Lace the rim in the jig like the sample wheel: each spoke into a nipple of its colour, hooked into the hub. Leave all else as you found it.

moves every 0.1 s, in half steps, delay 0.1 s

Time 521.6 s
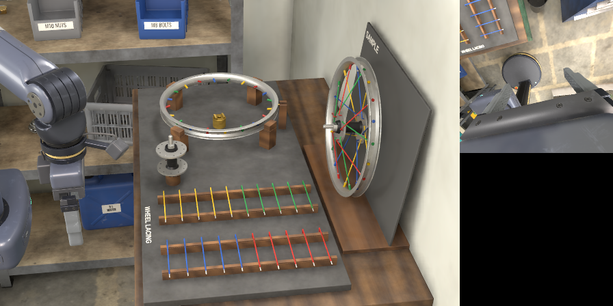C534 R439683476500600499519499402110e377603530

hold
B502504500
B506514500
B511527500
B515540499
B519549499
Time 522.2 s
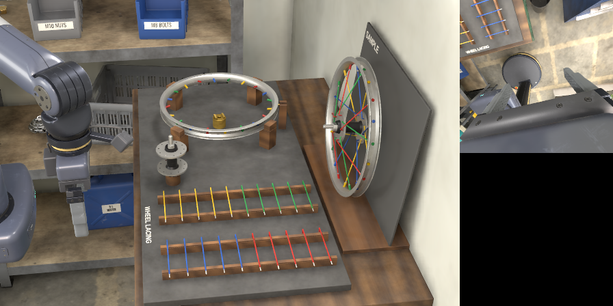C534 R441683484500600500519500402110e378603536

B521554499
B522554499
B521552499
B518546500
B514537500
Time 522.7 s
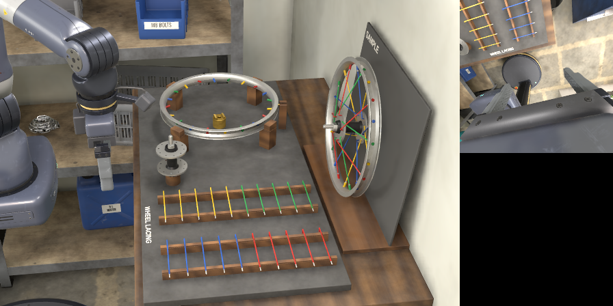C534 R447683515500600499518499402110e384603566

B510526500
B505511500
hold
hold
hold
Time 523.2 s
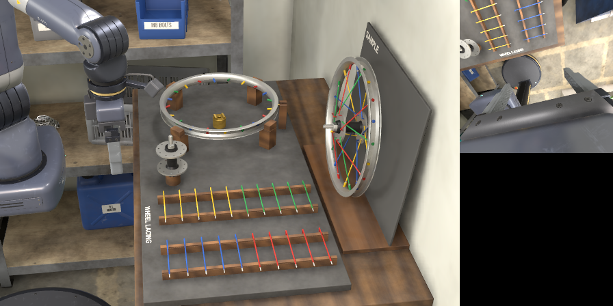C534 R449683523500600499518499402110e387603578

hold
hold
hold
R509500519500512500460
R520500543500528500460
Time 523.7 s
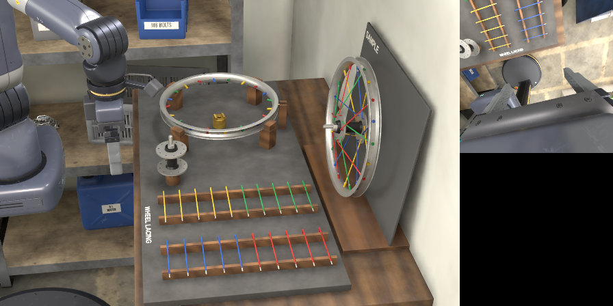C534 R449683524500600499517499402110e386603578

R532500571500546500460
R539500591500558500460
R541502606500568500460
R538506612500574500460
R534512613501574499461
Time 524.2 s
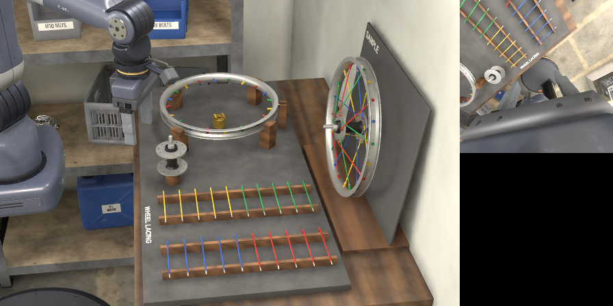C534 R458684547500600499467499406068e385603584

R533518615501574499500
R527528609503574500500
R524542609503574500500
R518554604501568499500
R515564599500564500500
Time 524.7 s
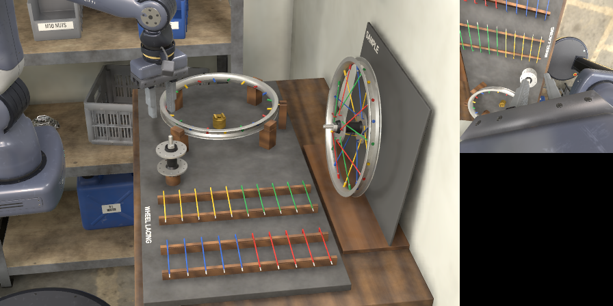C534 R466692577500600499415499448034e387603589

R507568583501554501500
R505566565501542499500
R502558542501530499500
R499546524501518499500
R499526510
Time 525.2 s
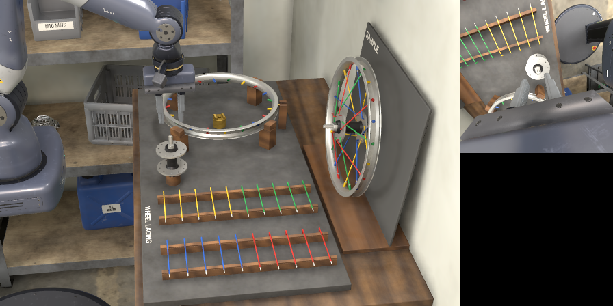C534 R468710596500600499401500487034e397605593

hold
hold
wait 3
R500498497
hold
hold
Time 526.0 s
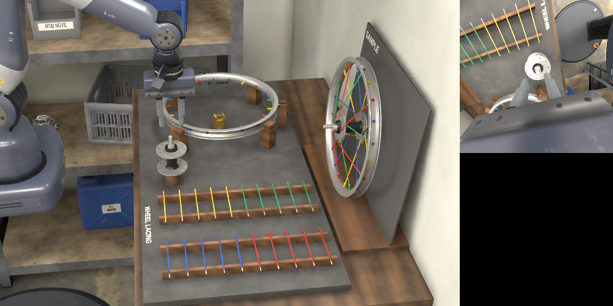C534 R468711596500600500401500487034e397605593

hold
R494516500
R492534500
R494542500
R497542500
R497540500
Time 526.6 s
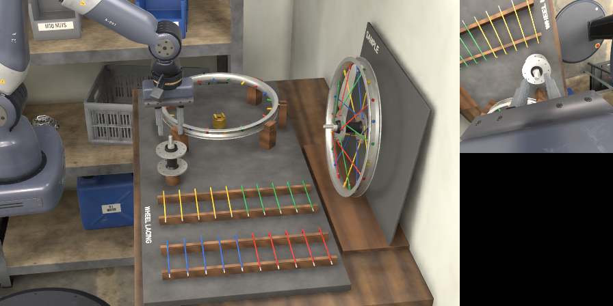C534 R467719596500600500401500487034e402606593

R500532500
R500524500
R499516499
R499510499
hold
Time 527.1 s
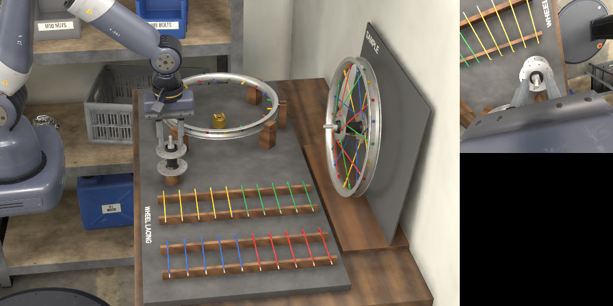C534 R467725596500600500401500487034e405608593

hold
hold
R499498499501500501466
hold
hold
hold
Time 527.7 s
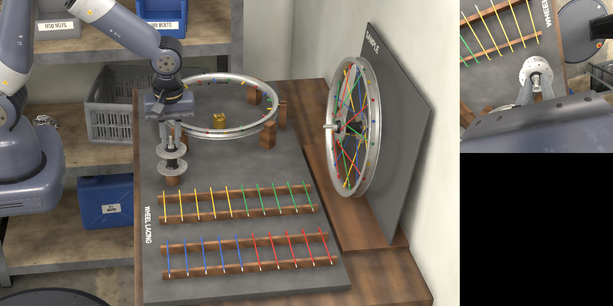C534 R467726596500600501401500487016e406608593

hold
hold
R500486500
R500464500
R502438504
R502416510501498499500
